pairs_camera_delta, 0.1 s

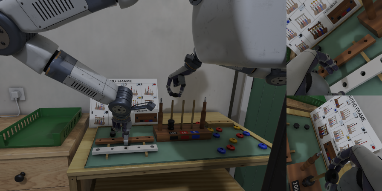R 156 -9 749, -1 97 25, -78 -16 60, 26, tips 15 27 124, 24 66 125, 6 69 125, -10 42 56, -22 42 51. L -72 179 643, -2 97 25, 12 25 -96, 46, tips 15 -16 124, 24 -77 125, 7 -77 125, -10 -40 66, -22 -39 60. Base. Camera 411, 2 -97 -25

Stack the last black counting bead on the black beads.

R: position x=-10 y=+6 z=+5 rotation rx=+0.2 ry=-1.1 rz=+0.1 grip=-15 thumb thumb_x=+1 thumb_y=+13 thumb_z=-4 index index_x=-1 index_y=-7 index_z=-2 middle middle_x=+0 middle_y=-6 middle_z=-2 ring ring_x=+0 ring_y=+0 ring_z=+0 little little_x=+0 little_y=+0 little_z=+0 | L: position x=+1 y=+0 z=+0 grip=+1 thumb thumb_x=+0 thumb_y=+0 thumb_z=+0 index index_x=+0 index_y=-1 index_z=+0 middle middle_x=+0 middle_y=+0 middle_z=+0 ring ring_x=+0 ring_y=+0 ring_z=+0 little little_x=+0 little_y=+0 little_z=+0 | base forward=+0 left=+0 turn_left=+0.0
